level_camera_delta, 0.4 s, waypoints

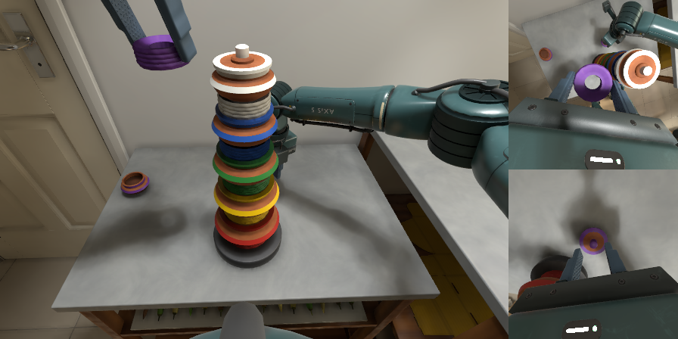R 36 430 452, -2 100 3, 85 0 53, 42. L -111 87 322, 16 95 29, 88 0 -47, 65. Base. Camera 492, 0 67 74, 100 0 0

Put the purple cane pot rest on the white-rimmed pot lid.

R500500501500500500500 L570460495500500500490 B500500500
